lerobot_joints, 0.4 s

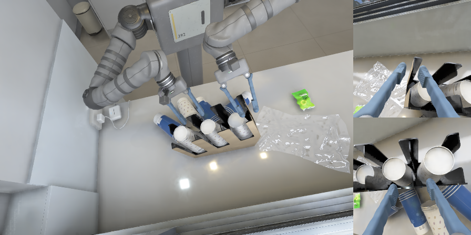R joints 63 47 -47 134 -153 114 44, 491 -137 218, 50 29 -81, -5 -93 -37, 64. L joints 123 17 -110 116 -150 102 53, 583 35 303, 81 13 -58, -12 -92 -37, 28. Camera 825 -194 866, -47 0 -88, 28 95 -16
{"right_j1.pos": 62.8, "right_j2.pos": 47.1, "right_j3.pos": -47.4, "right_j4.pos": 134.0, "right_j5.pos": -152.6, "right_j6.pos": 113.9, "right_j7.pos": 43.8, "right_grip.pos": 52, "left_j1.pos": 122.8, "left_j2.pos": 16.8, "left_j3.pos": -109.9, "left_j4.pos": 116.0, "left_j5.pos": -150.2, "left_j6.pos": 101.6, "left_j7.pos": 53.1, "left_grip.pos": 22}

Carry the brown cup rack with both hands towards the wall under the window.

{"right_j1.pos": 61.9, "right_j2.pos": 46.7, "right_j3.pos": -48.0, "right_j4.pos": 133.4, "right_j5.pos": -153.6, "right_j6.pos": 112.8, "right_j7.pos": 43.9, "right_grip.pos": 52, "left_j1.pos": 121.9, "left_j2.pos": 16.7, "left_j3.pos": -112.0, "left_j4.pos": 114.3, "left_j5.pos": -150.6, "left_j6.pos": 98.3, "left_j7.pos": 54.3, "left_grip.pos": 22}
